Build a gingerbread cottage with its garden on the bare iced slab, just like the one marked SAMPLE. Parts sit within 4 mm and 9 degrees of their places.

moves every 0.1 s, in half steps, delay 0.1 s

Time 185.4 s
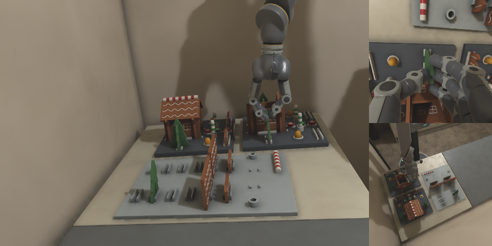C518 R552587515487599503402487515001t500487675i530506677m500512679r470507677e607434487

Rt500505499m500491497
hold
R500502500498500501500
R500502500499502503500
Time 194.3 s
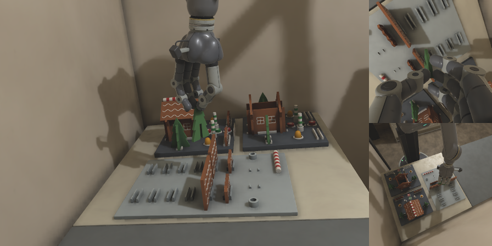C518 R505559476485598508434483574002t500488676i530507677m500514679r470506676e596437450

R570480555497536495500
R569482553497538495500
R568486554500538496500
R567492552500538496500
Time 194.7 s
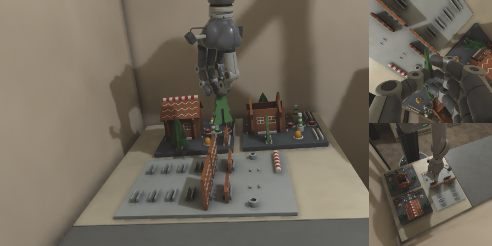C518 R518555487490599510455486588002t500488676i530507677m500514679r470506676e602432452

R566496551500538496500
R567498552500536496500
R568500554502536495500
R568504554503538496500
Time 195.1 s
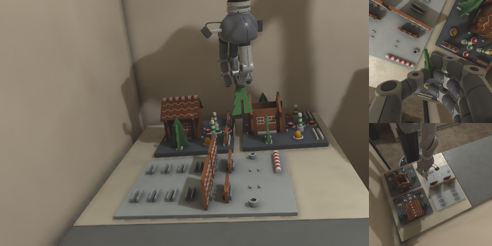C518 R533555499495599512481487597002t500488676i530507677m500514679r470506676e607429453

R567506552503538496500
R567506552503536496500
R555518542504530498500
R539530530502522499500
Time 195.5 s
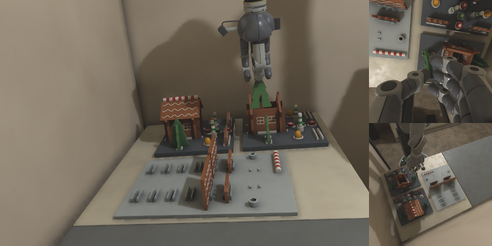C518 R548556511501599514509486599002t500488676i530507677m500514679r470506676e610427455

R520534515501512497500
R505530506
R503518501
hold
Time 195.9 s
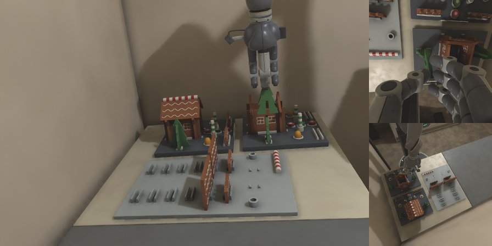C518 R552563514503599515517485597002t500488676i530507677m500514679r470506676e606429456

R499500498
hold
hold
hold
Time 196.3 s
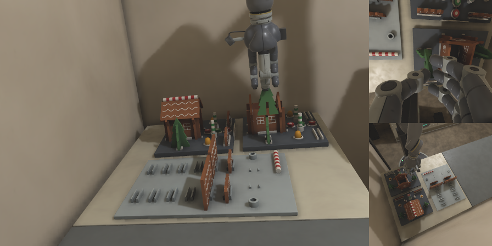C518 R552563514503599515516485597002t500488676i530507677m500514679r470506676e606429456

hold
R498500501501500502500
hold
R498502501503500501500
R498506501
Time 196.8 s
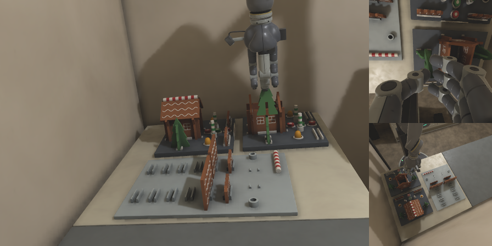C518 R552564514502599516517484597002t500488676i530507677m500514679r470506676e606429455

R498510501
R498512501
R500510500
R500510500
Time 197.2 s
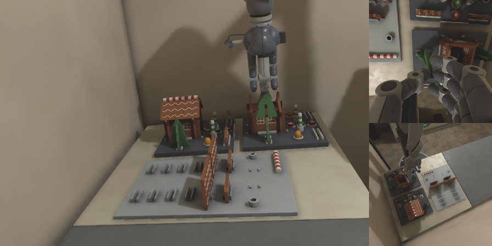C518 R551566514502599516516484597002t500488676i530507677m500514679r470506676e604430455

R500510500t500505498m500490496
R500512500
R500512500
R500510500
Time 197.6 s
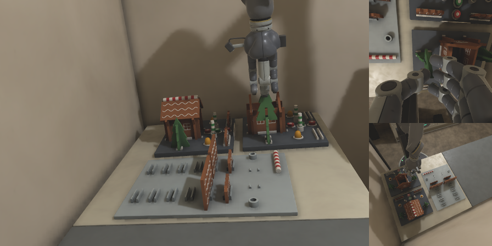C518 R551569514502599516517484597002t500488676i530507677m500513679r470506676e603431456

R500510500
R500510500
R500510500
R500510500
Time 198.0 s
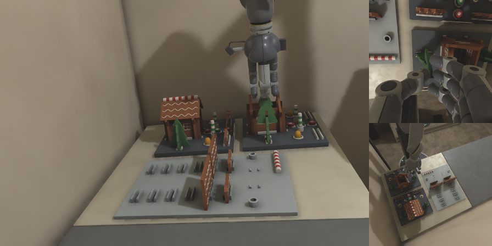C518 R551571514502599516516484597002t500488676i530507677m500513679r470506676e602432456

R500512500
R500512500
R500510500
R500510500
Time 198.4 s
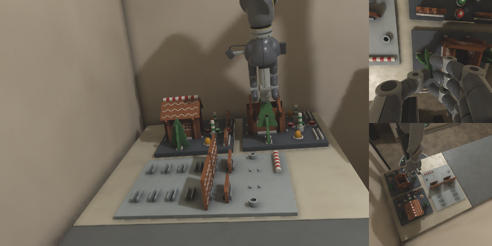C518 R551573514502599516517484597002t500488676i530507677m500513679r470506676e600433456

R500510500
R500510500
R500510500
R500512500
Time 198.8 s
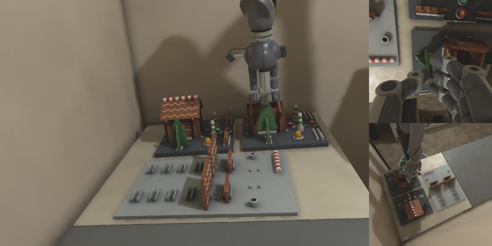C518 R551576514502599516517484597002t500488676i530507677m500513679r470506676e598435457

R500512500
R500510500
R503510501
R503510501
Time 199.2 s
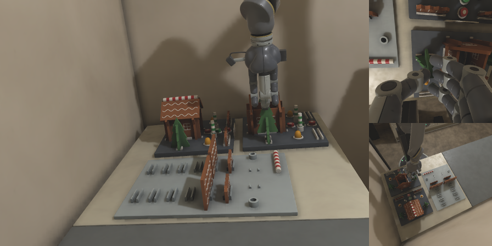C518 R551578514502599516516484597002t500488676i530507677m500513679r470506676e597436457

R500510500
R499510498
R500512500
R500512500
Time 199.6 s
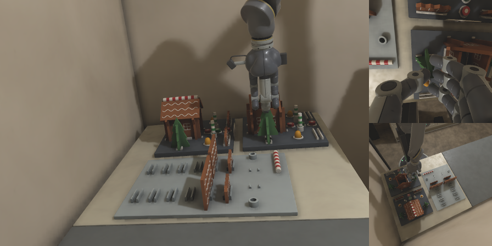C518 R551581514502599516517484597002t500488676i530507677m500513679r470506676e596437458

R500510500
R500510500
R500510500
R500510500
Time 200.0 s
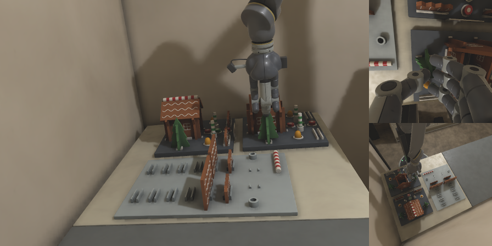C518 R551583514502599516516484597002t500488676i530507677m500513679r470506676e594438458

R500508500
R500504500
hold
hold
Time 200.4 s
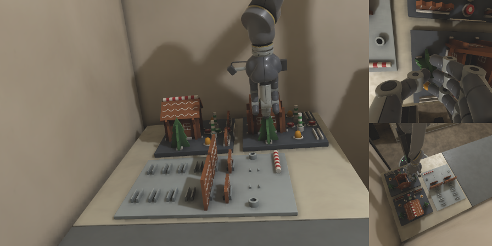C518 R551585514502599516516484597002t500488676i530507677m500513679r470506676e593439459

Rt500503499m500494498
Rt500501500m500499500
Rt500499500i500501500m500501500r500501500
Rt500497500i500503500m500503500r500503500
Rt500496499i500505500m500503499r500505500
Rt500494499i500507500m500504499r500507500
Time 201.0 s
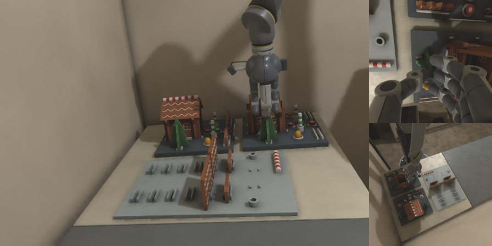C518 R551584514502599516516484597006t500486676i530508677m500516679r470508676e593439459

Rt500495500i500507501m500502499r500507501
hold
Ri500503501m500499500r500504502
hold
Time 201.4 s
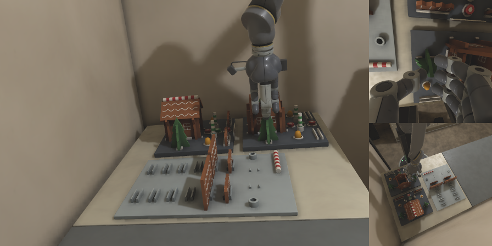C518 R551585514502599516516484597014t500481676i530516678m500518678r470515677e593439459

R500494500
R500482500i500501500
R498470496500498500500
R488458484500490500500
R477458469499480498500
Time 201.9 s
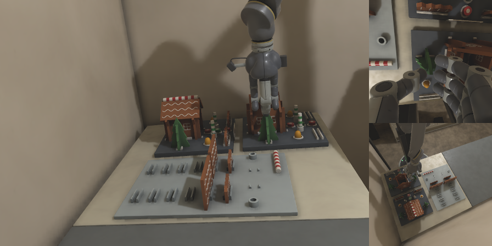C518 R551581514502599516516484597013t500481676i530516678m500517678r470516678e595437458

R466472456496470497500
R461488445496466497500
R460494444496464497500
R460494444497464499500
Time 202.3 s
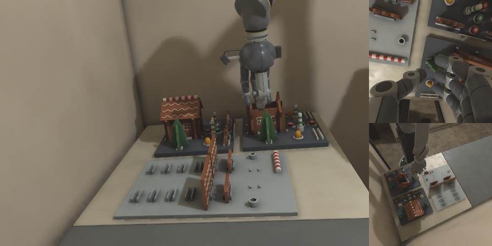C518 R543574503500599515492485599013t500481676i530517678m500517678r470516678e599434454

R458494445497464499500
R458496445497464499500
R459496446497464499500
R461496445496464500500
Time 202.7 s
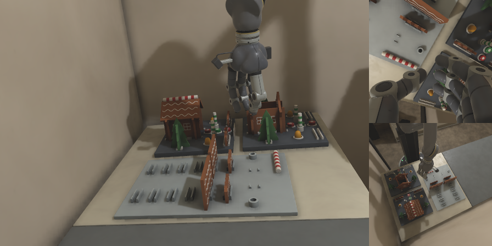C518 R535573492497599513468487594013t500481676i530517678m500517678r470516678e599434452

R461498445496464500500
R461500445498464501500
R458502445498464501500
R457502443498464501500
